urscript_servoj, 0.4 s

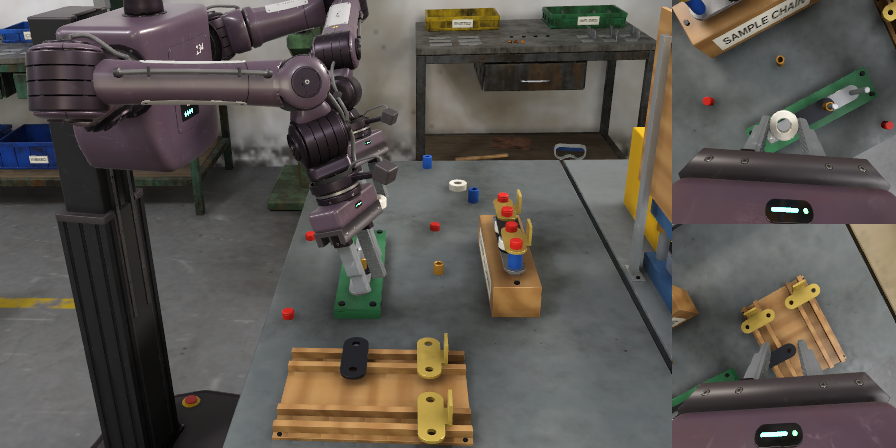R joints 127 61 -127 100 -69 1 -40, 554 -370 182, 33 -8 -94, -24 -97 0, 39. L joints 103 28 -102 113 -70 -9 -29, 473 32 133, 31 -13 -94, -39 -92 -1, 40. Torso joints 713. Base. Camera 769 -1267 684, -25 87 -41, 96 26 -4
servoj([2.2152, 1.0673, -2.2252, 1.7450, -1.2111, 0.0119, -0.6978]) # right
rq_move(165) # right
servoj([1.7992, 0.4859, -1.7882, 1.9712, -1.2298, -0.1649, -0.5025]) # left
rq_move(161) # left
set_torso([0.713])
set_base([0.000, 0.000, 0.0000])

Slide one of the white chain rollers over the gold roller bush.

servoj([2.2137, 1.0651, -2.2237, 1.7401, -1.2122, 0.0141, -0.6950]) # right
servoj([1.7830, 0.2455, -1.7548, 1.8087, -1.1969, -0.1176, -0.6078]) # left
rq_move(183) # left
set_base([0.000, 0.000, 0.0001])
